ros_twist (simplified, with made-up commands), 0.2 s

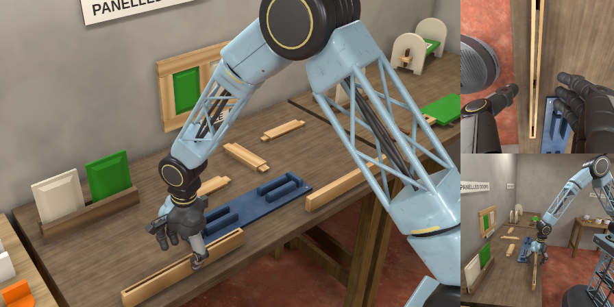R 703 -1 929, 9 -2 -100, 97 -21 9, 72, tips 0 -49 176, 30 46 178, 0 46 178, -30 46 178. Base. Camera 35 588 1814, 54 -63 -56, -76 -65 -1

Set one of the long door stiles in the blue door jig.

twist: {linear: {x: -0.012, y: -0.001, z: -0.087}, angular: {x: 0.00, y: 0.00, z: 0.00}}
gripper: {position: 0.057}
thumb: {thumb_x: 0.000, thumb_y: 0.036, thumb_z: 0.000}
index: {index_x: 0.000, index_y: -0.036, index_z: 0.000}
middle: {middle_x: 0.000, middle_y: -0.036, middle_z: 0.000}
ring: {ring_x: 0.000, ring_y: -0.036, ring_z: 0.000}
cmd_vel: {linear: {x: 0.000, y: 0.000}, angular: {z: 0.00}}
